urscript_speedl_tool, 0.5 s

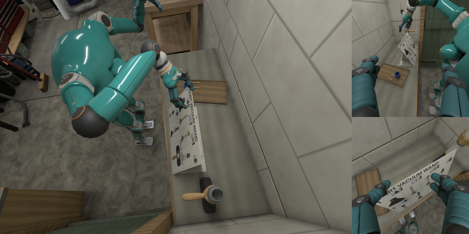R 0 567 375, 50 82 -28, -41 -6 -91, 85, tips 0 -51 145, 12 51 147, -12 50 147. L -197 501 888, 25 32 -91, -97 11 -22, 126, tips 0 75 145, 12 -74 147, -12 -74 147. Base. Camera 1697, -8 89 44, 100 8 0

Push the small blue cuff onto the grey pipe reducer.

speedl(in_tool([-0.177, -0.221, -0.002, 0.06, 0.01, -0.01]), a=5) # right
rq_move(83) # right
set_thumb([0.000, 0.000, 0.000]) # right
set_index([0.000, 0.000, 0.000]) # right
set_middle([0.000, 0.000, 0.000]) # right
speedl(in_tool([0.000, 0.000, 0.000, 0.00, 0.00, 0.00]), a=5) # left
rq_move(0) # left
set_thumb([0.000, 0.000, 0.000]) # left
set_index([0.000, 0.000, 0.000]) # left
set_middle([0.000, 0.000, 0.000]) # left
set_base([0.000, 0.000, 0.000])
